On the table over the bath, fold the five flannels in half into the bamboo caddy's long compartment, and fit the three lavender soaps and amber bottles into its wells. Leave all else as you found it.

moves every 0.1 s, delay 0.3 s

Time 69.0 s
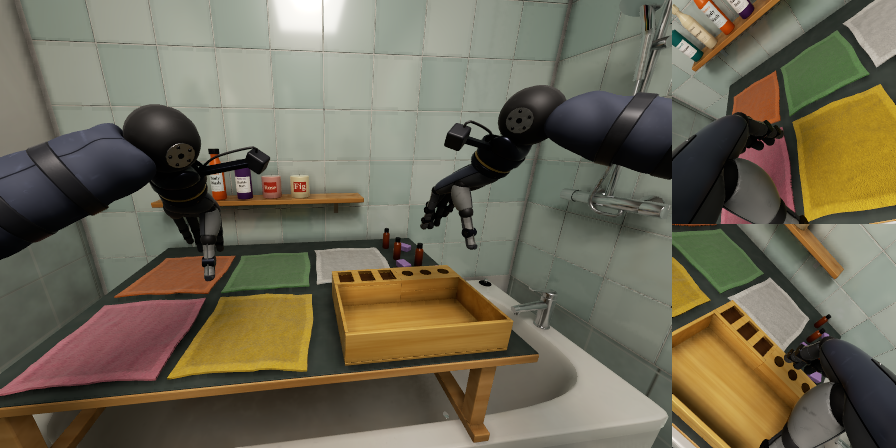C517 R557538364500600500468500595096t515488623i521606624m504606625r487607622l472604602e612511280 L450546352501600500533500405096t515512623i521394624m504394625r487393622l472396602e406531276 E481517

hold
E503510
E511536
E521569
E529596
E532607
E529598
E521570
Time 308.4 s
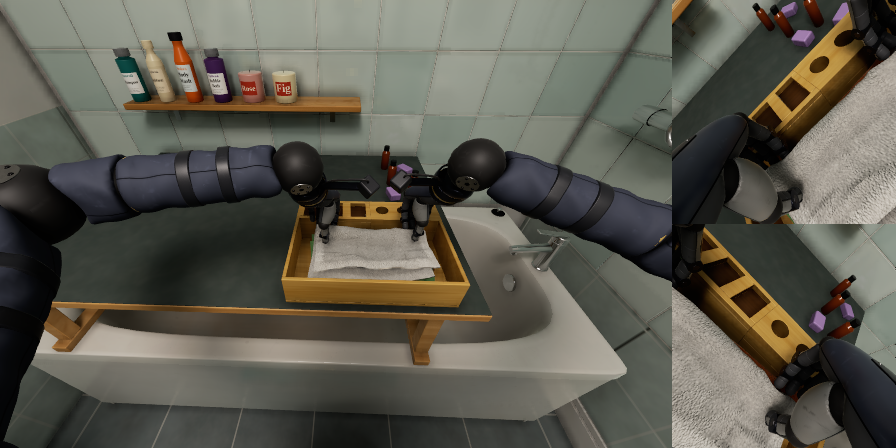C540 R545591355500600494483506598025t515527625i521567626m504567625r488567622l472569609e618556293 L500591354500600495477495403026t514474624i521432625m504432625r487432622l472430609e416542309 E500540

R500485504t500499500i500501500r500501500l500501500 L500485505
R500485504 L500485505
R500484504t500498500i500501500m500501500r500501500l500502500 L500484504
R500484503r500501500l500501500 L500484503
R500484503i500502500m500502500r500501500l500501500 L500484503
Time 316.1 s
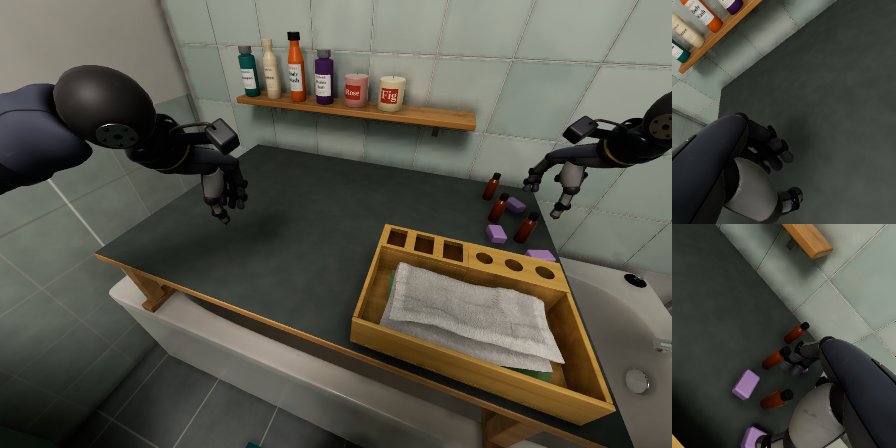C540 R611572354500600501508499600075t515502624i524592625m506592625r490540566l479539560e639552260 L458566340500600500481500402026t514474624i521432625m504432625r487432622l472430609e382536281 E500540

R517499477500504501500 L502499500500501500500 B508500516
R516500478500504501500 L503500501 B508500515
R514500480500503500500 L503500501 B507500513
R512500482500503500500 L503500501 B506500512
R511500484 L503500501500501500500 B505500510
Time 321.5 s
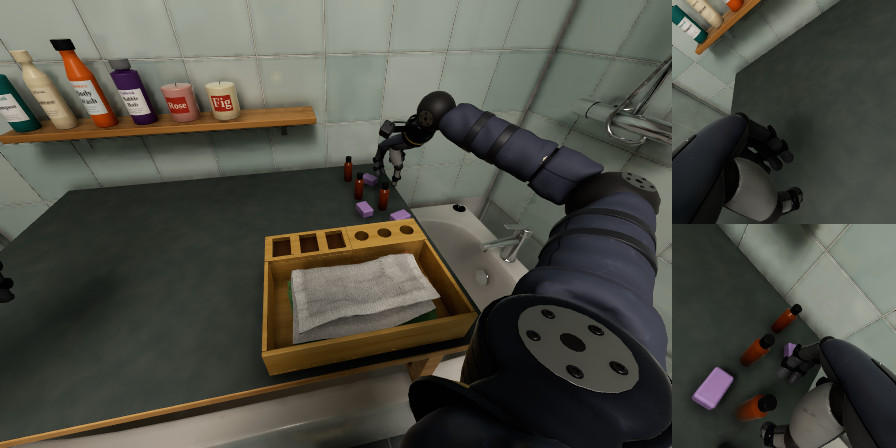C540 R539586405500600500456500590049t515515624i524579625m506579625r490540566l479539559e604553326 L401566291500600500543500410026t514474624i521432625m504432625r487432622l472430609e376536198 E461540

R500512499t500504500i499497500r499500500
R500513499t499500500i500498500m500498500r500500501
R501514499t500503500r501500500
R500513500501501501500t499500500i500499500m500498500
R500512500t500504500i500498500r500500499
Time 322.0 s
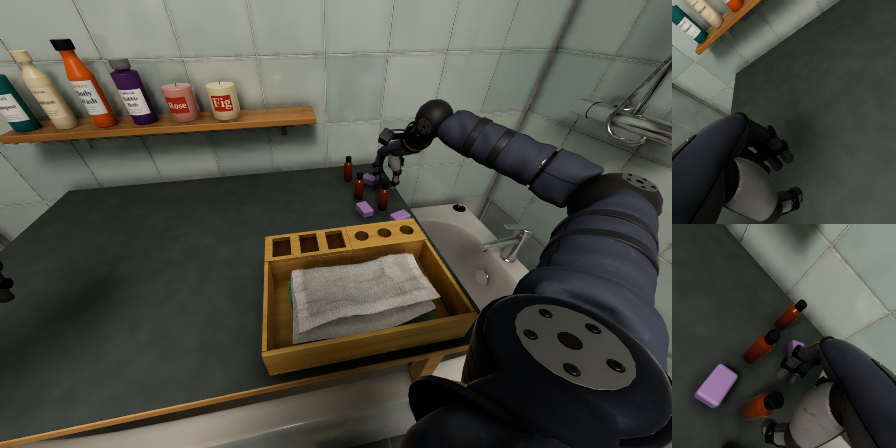C540 R539592405500600500456500590043t515519624i523576625m506577625r490540566l479539559e604554325 L401566291500600500543500410026t514474624i521432625m504432625r487432622l472430609e376536198 E461540

R500511499t500501500i500499500m501500500r499500500
R500508500t500499500m500499500
R500505500t500498500
hold
hold
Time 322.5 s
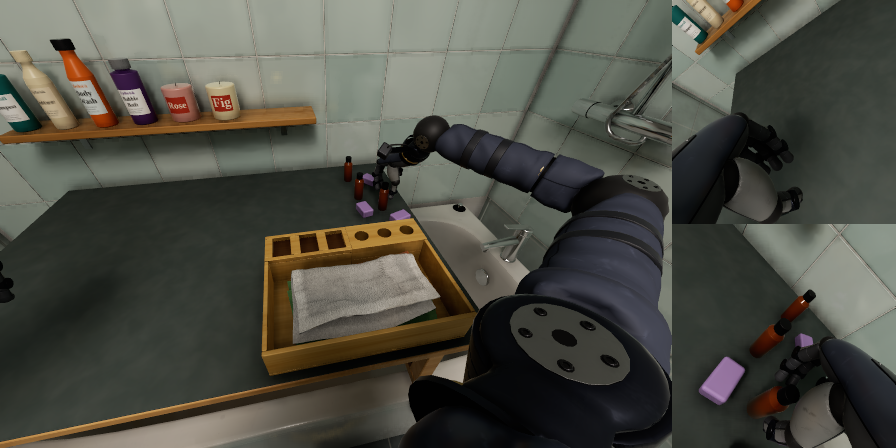C540 R539598404499600500457499590039t515521624i524574625m506575625r490540566l479539559e605554324 L401566291500600500543500410026t514474624i521432625m504432625r487432622l472430609e376536198 E461540

hold
R500500500t500505500i500495500m500496500
hold
Rt500505500i500495500m500496500
Rt500504500i500495500m500496500
Rt500504500i500495500m500496500
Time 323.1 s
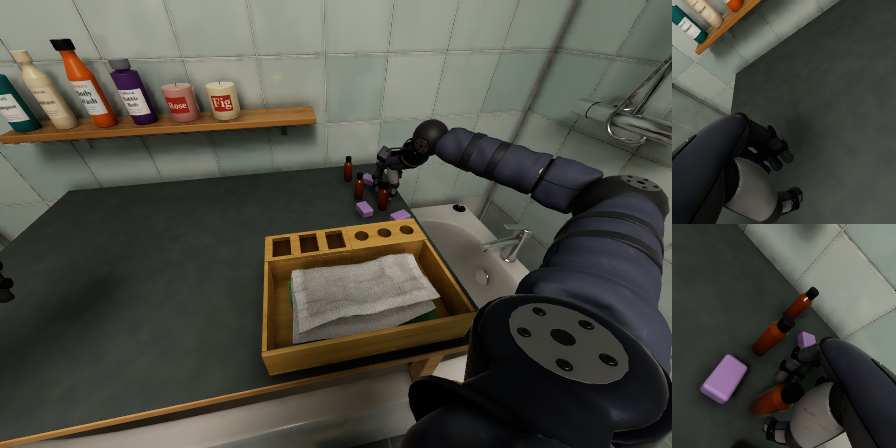C540 R539599405499600501457499590033t515523624i524571625m506571625r490540566l479539559e605554324 L401566291500600500543500410026t514474624i521432625m504432625r487432622l472430609e376536198 E461540

Rt500504500i500495500m500496500
Rt500505500i500495500m500496500
Rt500499500i500499500m500496501
Ri500500499m500496500
Rt501507498i499496499m500499499
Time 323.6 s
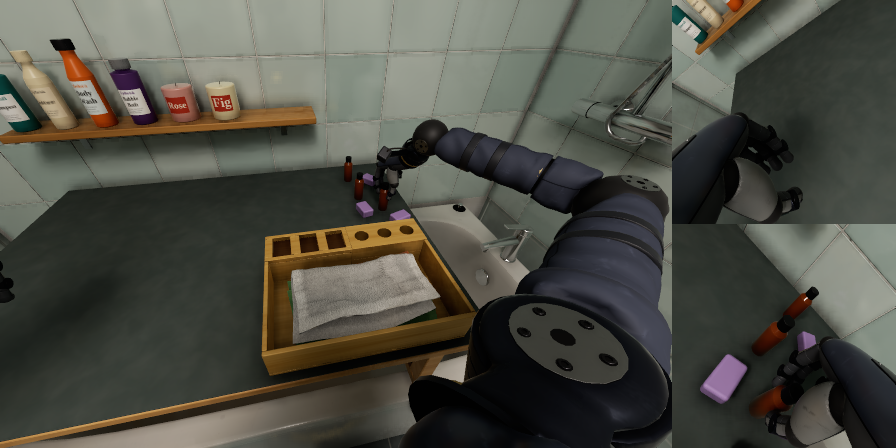C540 R539599405499600501457499590023t515527625i524565626m506565625r490540566l479539559e605554324 L401566291500600500543500410026t514474624i521432625m504432625r487432622l472430609e376536198 E461540

Rt501514496i499493498m500498498r500500497l500500498
Rt501514497
Rt501511498m500497499r500500497l501500497
Rr500500497
Rl501501498
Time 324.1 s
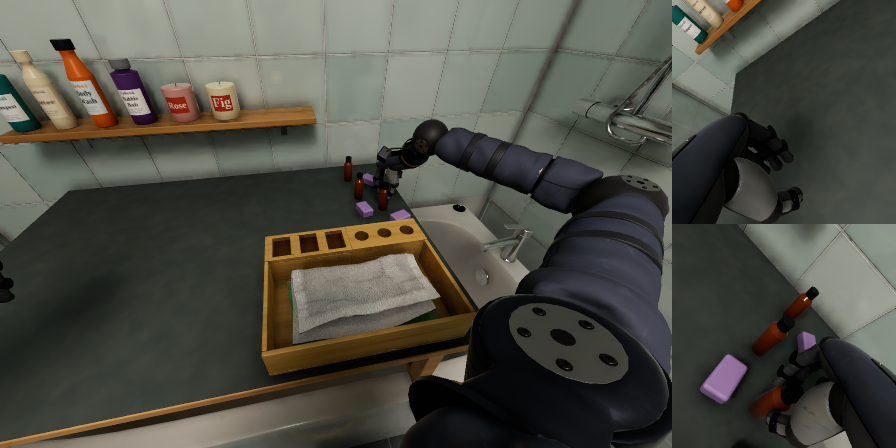C540 R539599405499600501457499590021t515528624i524564625m506564625r490540564l479539558e605554324 L401566291500600500543500410026t514474624i521432625m504432625r487432622l472430609e376536198 E461540

Rm500496498r500500497l500500498
hold
Rr500501497l500501498
hold
R500497500m500497499r500501498l500501498
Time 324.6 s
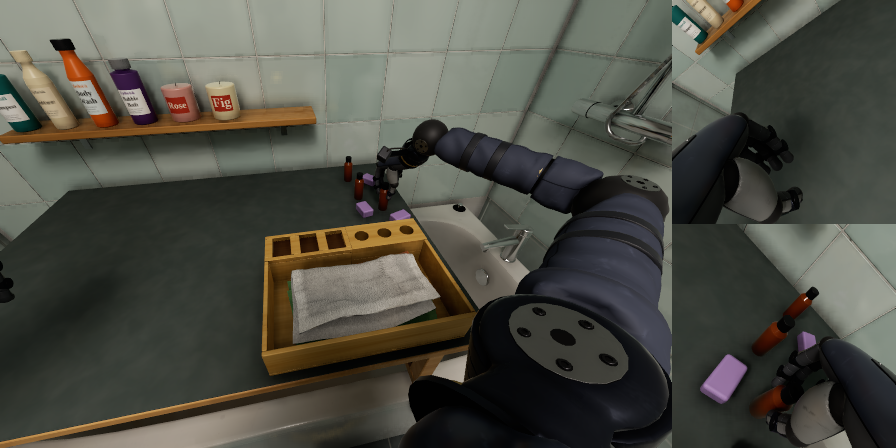C540 R539599405499600501457499590021t514528624i524564625m506564625r490540560l479539554e605554324 L401566291500600500543500410026t514474624i521432625m504432625r487432622l472430609e376536198 E461540

R500493500
R500487500
R500482499r500501499l500501499
R500477498
R499473495500499499500
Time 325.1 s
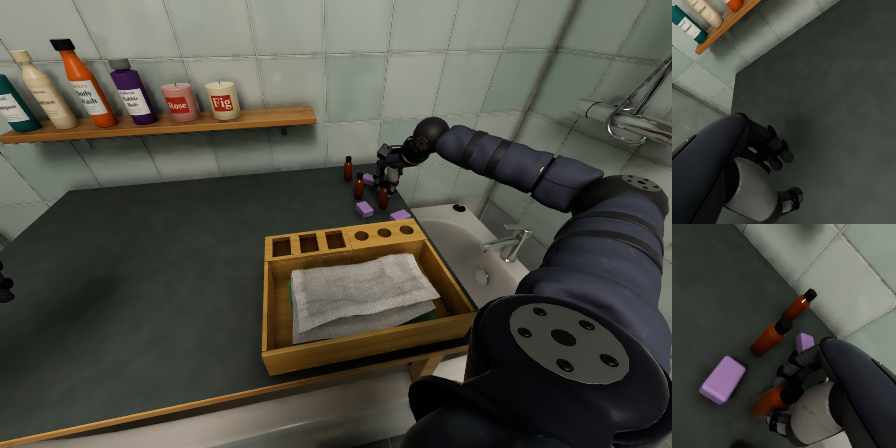C540 R539596405499600501457499590021t514528624i524564625m506564625r490541557l478541552e605554324 L401566291500600500543500410026t514474624i521432625m504432625r487432622l472430609e376536198 E461540

R498473491499497499500i499493498r500501499
R498474487499497500500
R498477483500497500500
R497481480500496500500
R495485476500495500500
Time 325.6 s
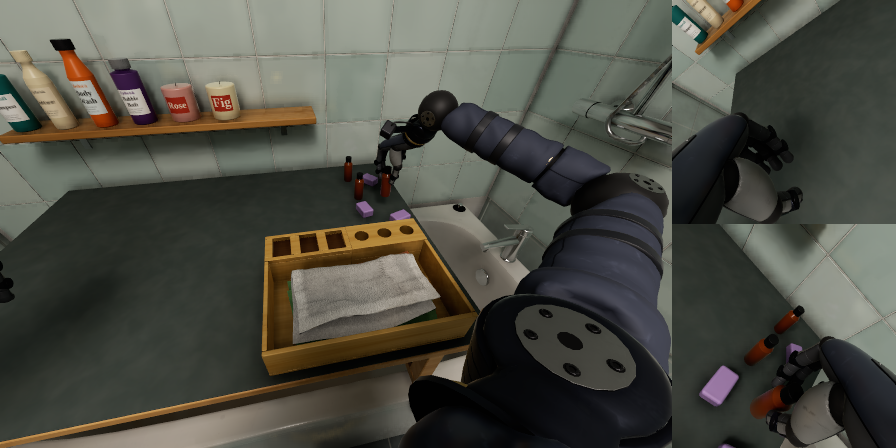C540 R538583401500600500455500589021t514528624i524564625m506564625r490542556l478542551e605553324 L401566291500600500543500410026t514474624i521432625m504432625r487432622l472430609e376536198 E461540

R495488473500494500500
R495490472499494500500
R495493471499494500500t502511497m500496499r500501500
R495496471500493500500
R495499471500493500500
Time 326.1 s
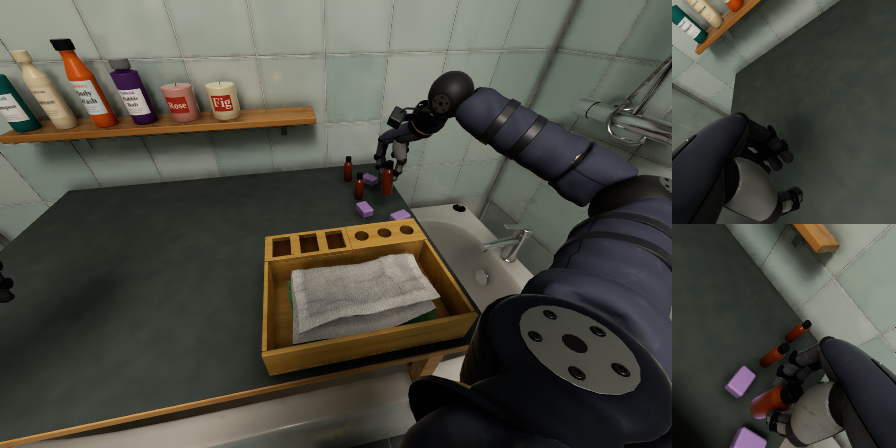C540 R536575389500600501447500585021t514528624i524564625m506564625r490542556l478542551e608552321 L401566291500600500543500410026t514474624i521432625m504432625r487432622l472430609e376536198 E461540

R495500471499493500500t502512497i499492498e509502490
R496500471499493500500
R496500471500493500500
R496501471500494500500t502513497i498491498m500495498
R496502474500495500500
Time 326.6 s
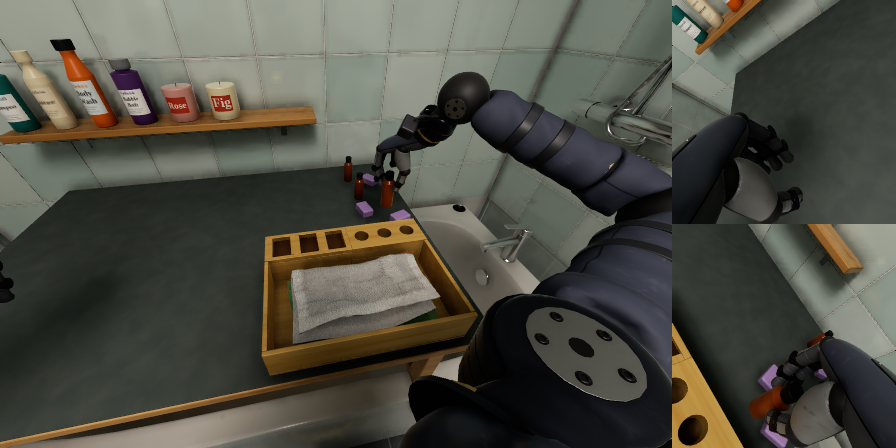C540 R533574371501600500436500577021t515528624i524564626m506564625r490543556l478542551e614552313 L401566291500600500543500410026t514474624i521432625m504432625r487432622l472430609e376536198 E461540

R497506478499496501500
R498508483499497501500
R499508488499498500500
R499505492
hold
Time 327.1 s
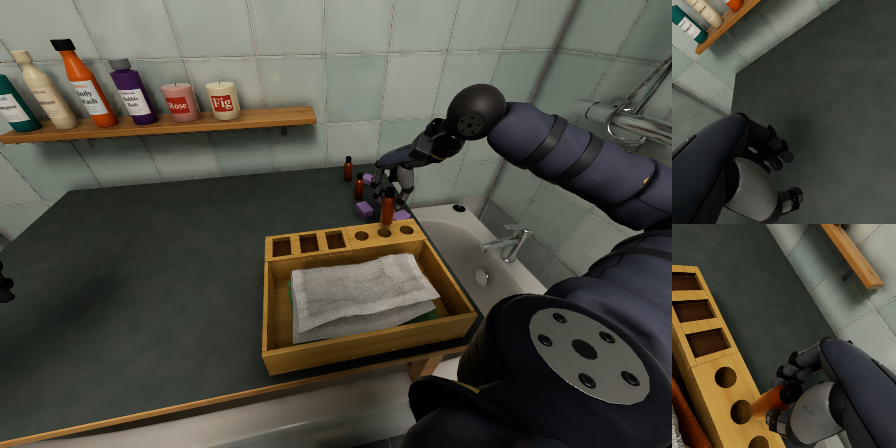C540 R532576358500600500429500571021t515528624i524564626m506564625r490543556l478542551e617551306 L401566291500600500543500410026t514474624i521432625m504432625r487432622l472430609e376536198 E461540

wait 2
R500500500
R500501501500500501500
R500502501499500502500
R500502500499500502500
R500502500
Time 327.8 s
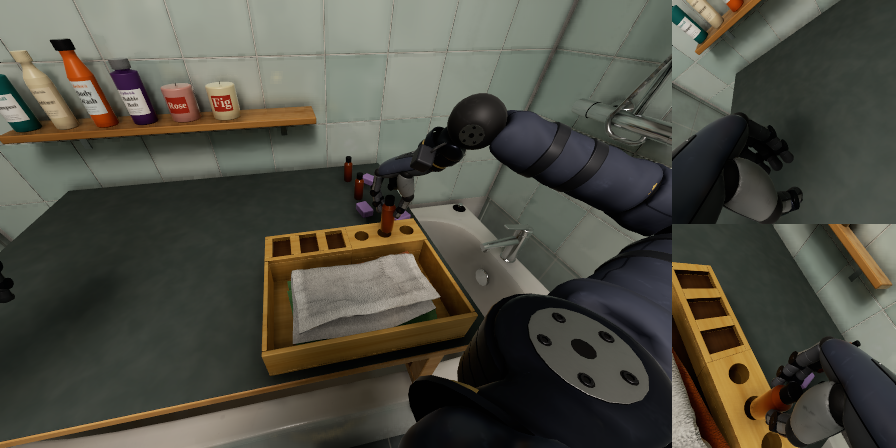C540 R531578356500600500429500570021t515528624i524564626m506564625r490543556l478542551e618551305 L401566291500600500543500410026t514474624i521432625m504432625r487432622l472430609e376536198 E461540

R500502500499500501500
R500501500499500502500
R500501500
R500501500500500501500
hold
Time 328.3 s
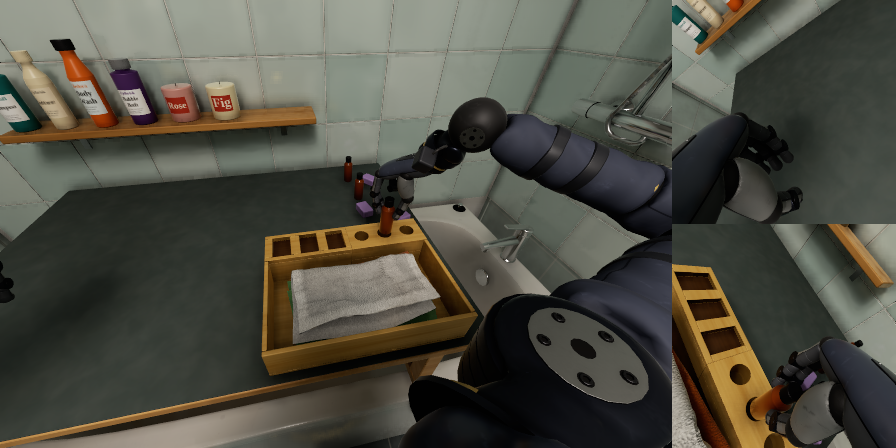C540 R531579356497600498429499570021t515528624i524564626m506564625r490543556l478542551e619551304 L401566291500600500543500410026t514474624i521432625m504432625r487432622l472430609e376536198 E461540

hold
hold
R500502500
R500504500
R500505500
R500505500
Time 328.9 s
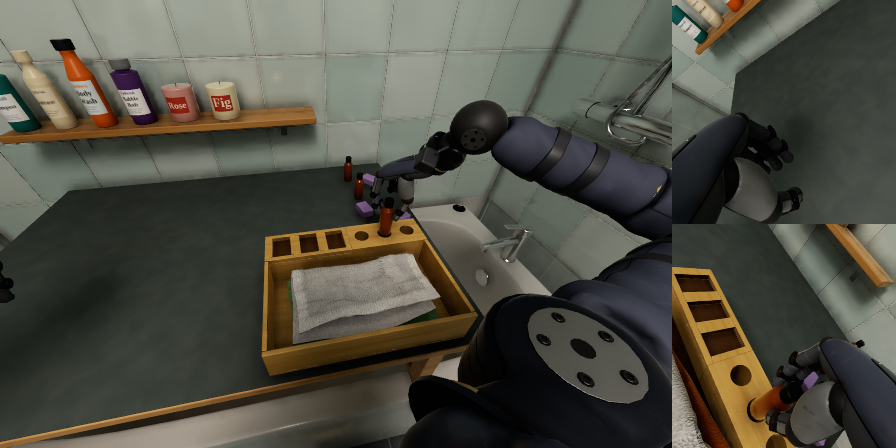C540 R531579357496600498429498570021t515528624i524564626m506564625r490543556l478542551e619551303 L401566291500600500543500410026t514474624i521432625m504432625r487432622l472430609e376536198 E461540

R500505500
R500505500
R500505500
R500505499
R500505499
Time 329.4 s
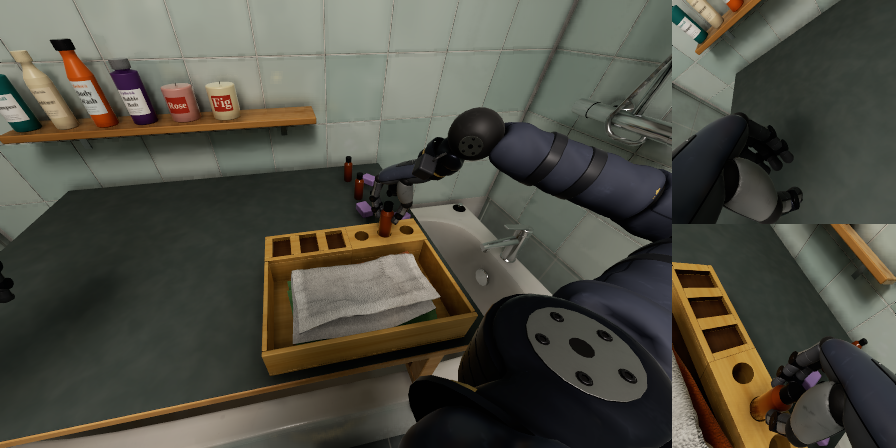C540 R531582357496600498429499570021t515528624i524564626m506564625r490543556l478542551e619551302 L401566291500600500543500410026t514474624i521432625m504432625r487432622l472430609e376536198 E461540

R500504500
R500504500
R500505500499500500500
R500505500
R500505500
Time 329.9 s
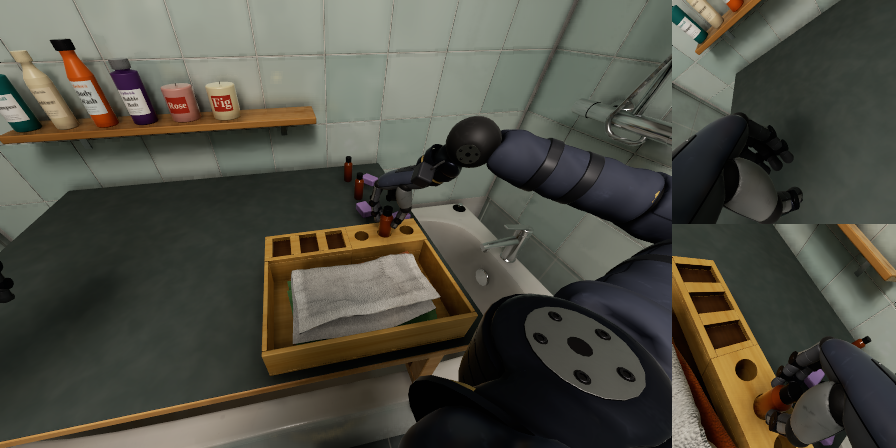C540 R531585357496600498429498570021t515528624i524564626m506564625r490543556l478542551e620551302 L401566291500600500543500410026t514474624i521432625m504432625r487432622l472430609e376536198 E461540

R500505500
R500505500
R500505499
R500505499
Ri499490497m500497499
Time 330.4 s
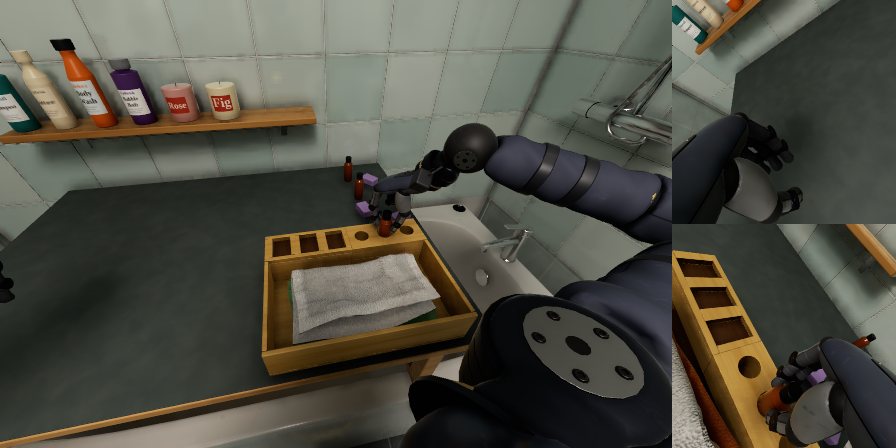C540 R531588357496600497428499570021t515528624i524564626m506564625r490543556l478542551e620550302 L401566291500600500543500410026t514474624i521432625m504432625r487432622l472430609e376536198 E461540

R500500500t502514496m500496499
Ri498490496
hold
hold
R500500500
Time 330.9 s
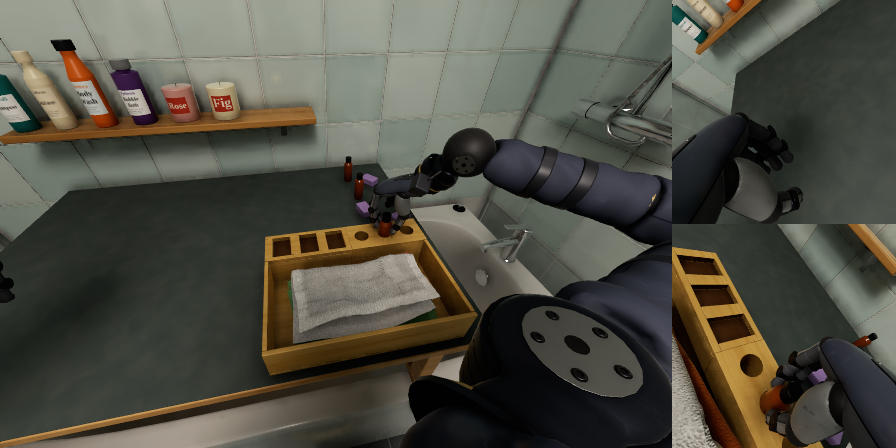C540 R531589356496600497428499570021t515528624i525563626m506564625r490543556l478542551e620550301 L401566291500600500543500410026t514474624i521432625m504432625r487432622l472430609e376536198 E461540

hold
Rt501509498i499493498m500497499
Rt500502500i500498500m500499500
Rt500499500i500501500m500501500
Rt500498500i500502500m500503500
Rt500497500i500504500m500504500
Rt500495500i500506500m500505500r500499501l500500501
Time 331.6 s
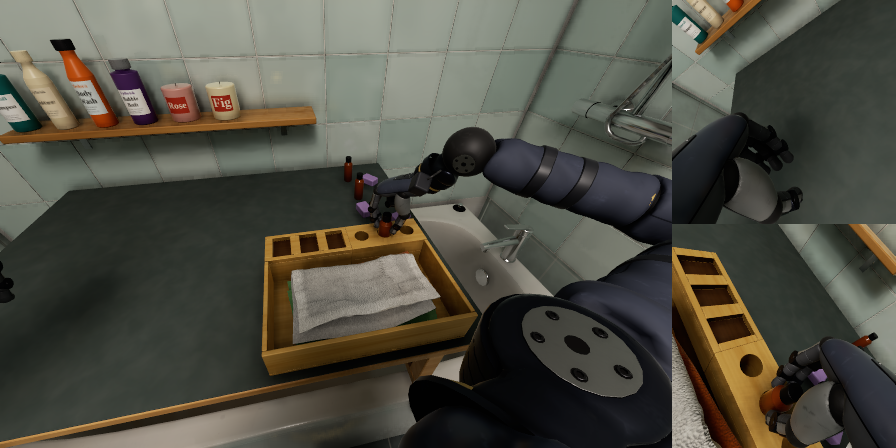C540 R531589356496600497429499570023t515527625i524564626m506564625r490543556l478542551e620550301 L401566291500600500543500410026t514474624i521432625m504432625r487432622l472430609e376536198 E461540

Rt500494500i500508500m500507500r500497503l501498503
Rr500498506l500499503
Rr500499506l501498505
Rr500500503
Rr500500502l500500503
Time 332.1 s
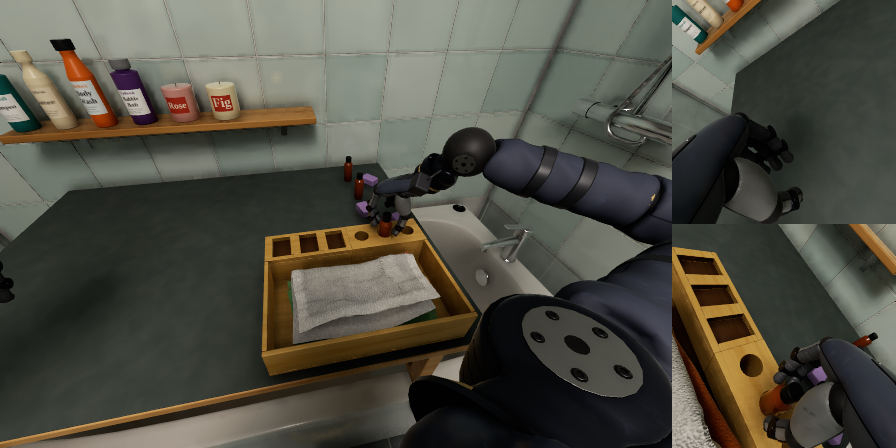C540 R531589356496600497429499570038t514520625i524573626m506573625r490541559l478540554e620550301 L401566291500600500543500410026t514474624i521432625m504432625r487432622l472430609e376536198 E461540

Rr500500502l500500502
hold
Rr500500502l501500501
Rl501500501
R500498500m500501500l500500501
R500495500
R500490500t501498500i500502500m500502500
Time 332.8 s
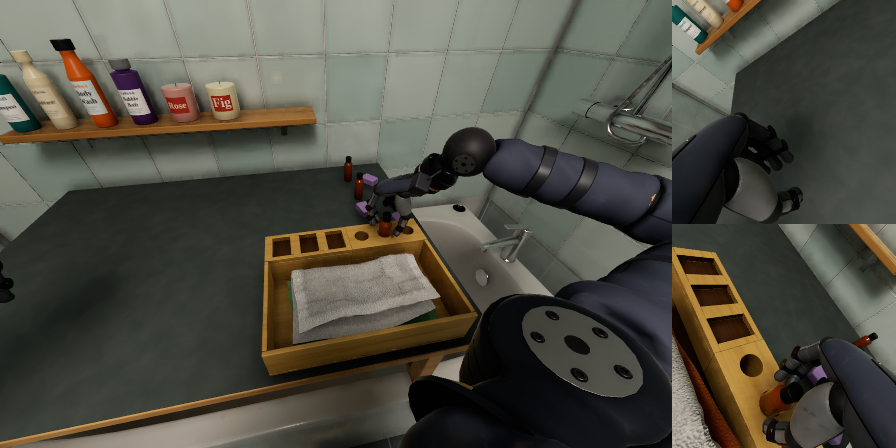C540 R531589356496600497429499570040t514519625i524574626m506574625r490540565l479539559e620550301 L401566291500600500543500410026t514474624i521432625m504432625r487432622l472430609e376536198 E461540

R500484499
R500478500501500499500t500497500i500503500m500503500
R500473502502502497500
R501474505503504496500t500497500i500503500m500503500
R505485510502504497500
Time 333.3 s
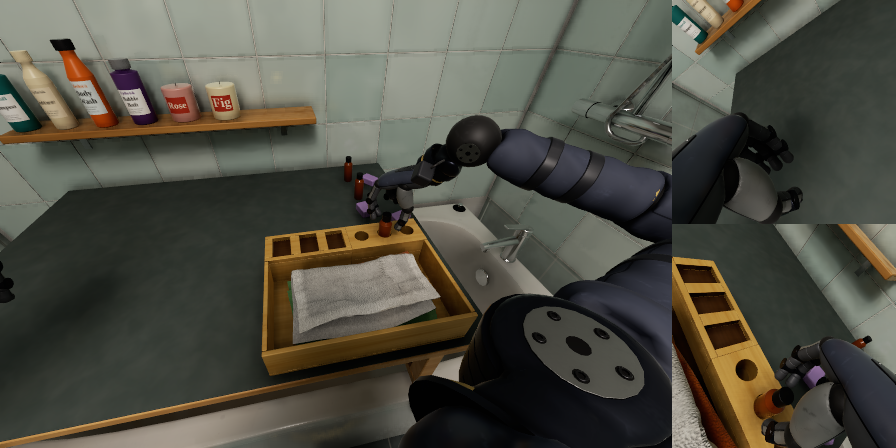C540 R531582356496600498429499570044t515517625i524576626m506576625r490540566l478539560e619550303 L401566291500600500543500410026t514474624i521432625m504432625r487432622l472430609e376536198 E461540

R509495516500505499500t500498500m500502500
R513499523500505500500
R515500528500505500500t500499500i500501500m500501500
R516501529500505500500
R515502528500506500500
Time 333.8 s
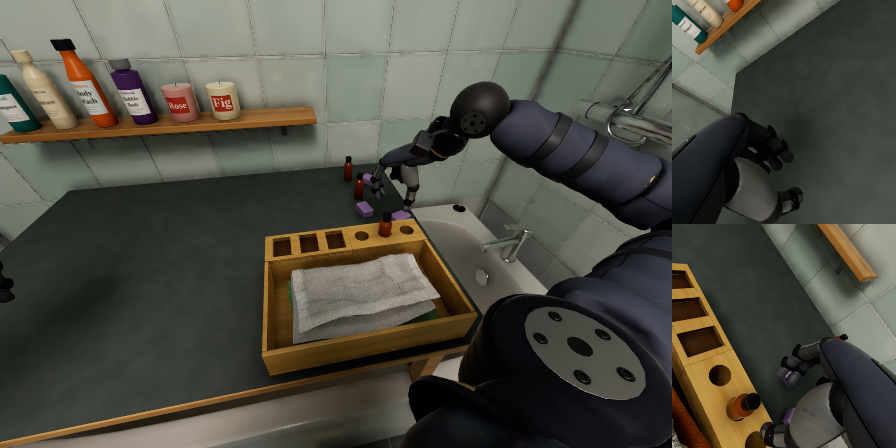C540 R535575364500600500435500576050t515514625i524579626m506580625r490540566l478539560e617550307 L401566291500600500543500410026t514474624i521432625m504432625r487432622l472430609e376536198 E461540

R515505526501506500500
R514509525501506500500
R514514524500507500500
R512517523500506499500
R509519518501504499500
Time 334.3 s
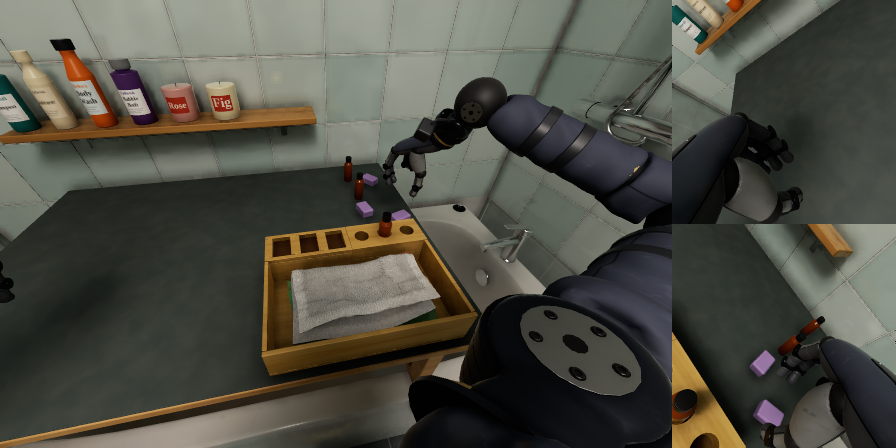C540 R543577379500600500443500582051t515514625i524580626m506580625r490540566l478539560e616550309 L401566291500600500543500410026t514474624i521432625m504432625r487432622l472430609e376536198 E461540

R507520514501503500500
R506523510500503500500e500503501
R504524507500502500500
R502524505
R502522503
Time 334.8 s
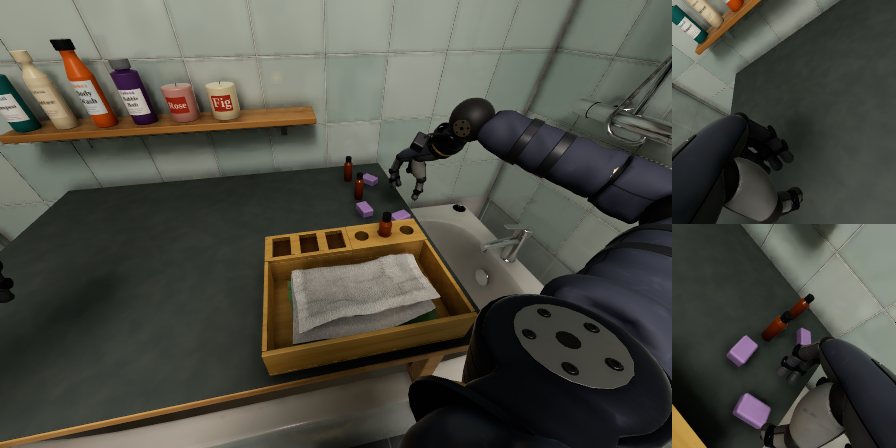C540 R548588388500600500450500587051t515514625i524580626m506580625r490540566l478539560e615550310 L401566291500600500543500410026t514474624i521432625m504432625r487432622l472430609e376536198 E461540

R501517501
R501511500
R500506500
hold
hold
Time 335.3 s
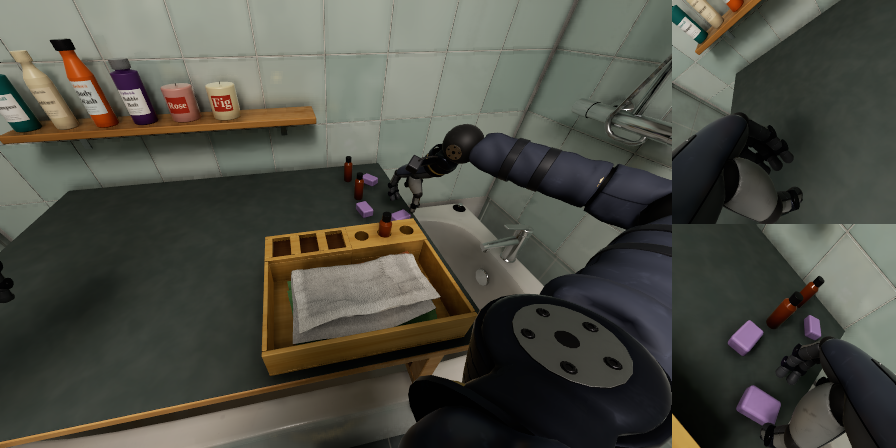C540 R549598390500600500451500587051t515514625i524580626m506580625r490540566l478539560e615550310 L401566291500600500543500410026t514474624i521432625m504432625r487432622l472430609e376536198 E461540

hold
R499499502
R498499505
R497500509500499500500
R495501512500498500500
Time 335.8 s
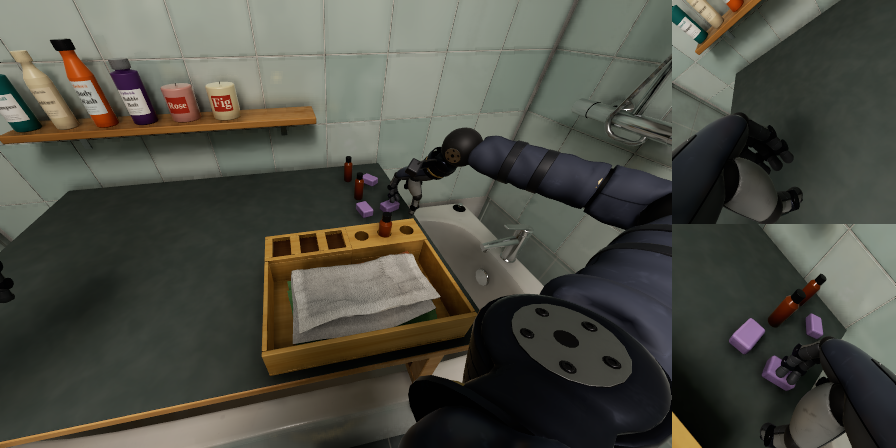C540 R549599390500600500451500587051t515514625i524580626m506580625r490540566l478539560e615550310 L401566291500600500543500410026t514474624i521432625m504432625r487432622l472430609e376536198 E461540

R494501514
R495501514500499500500
R495502514
R495503514501499500500
R495505512
